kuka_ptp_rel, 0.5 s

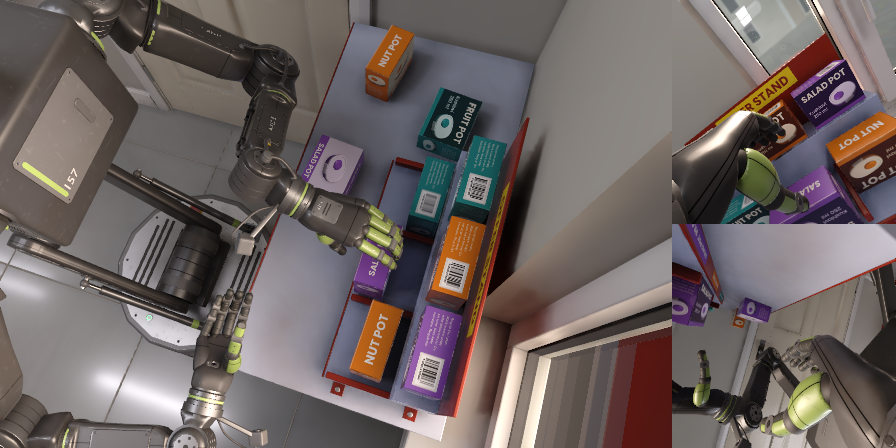R joints 10 44 -20 93 134 -79 109, 394 -147 166, 14 82 56, -33 57 -75, 80, tips 15 -1 124, 21 93 125, 4 94 125, -12 95 122, -27 92 108. L joints 51 15 -57 108 -1 -83 58, 563 -1 205, 47 -8 -88, -88 6 -47, 86, tips 15 4 124, 21 -97 126, 4 -97 125, -13 -97 122, -28 -97 106. Torso joints 431. Base. Camera 634 -223 1030, -15 30 -94, 95 31 -6

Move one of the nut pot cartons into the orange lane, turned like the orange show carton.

R: PTP_REL {A1 0.00, A2 -0.02, A3 -0.05, A4 0.14, A5 -0.08, A6 0.14, A7 0.08}
R: GRIP(79.6)
L: PTP_REL {A1 1.98, A2 -16.00, A3 -9.10, A4 -25.15, A5 -13.25, A6 11.92, A7 11.68}
L: GRIP(86.7)
L: SET_ring({ring_x 0.0, ring_y -1.0, ring_z 0.0})
